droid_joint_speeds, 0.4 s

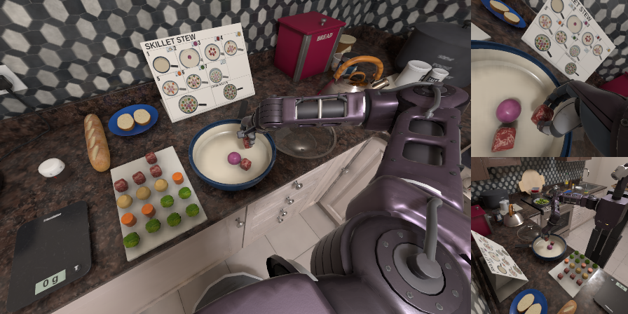R joints 91 74 -108 121 46 -60 72, 468 -291 85, 0 0 -100, 99 -17 0, 25, tips 13 20 104, 20 57 105, 6 57 105, -8 34 48, -18 34 43. Torso joints 729. Base. Camera 115 -41 541, 54 -30 -79, -50 -87 0

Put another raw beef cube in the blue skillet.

[-0.01, 0.01, 0.00, 0.00, -0.01, 0.01, 0.00, 0.87, 0.000, 0.000, 0.000, 0.000, 0.000, 0.000, 0.000, 0.000, 0.000, 0.000, 0.000, 0.000, 0.000, 0.000, 0.000, 0.000, 0.000, 0.000, 0.000]
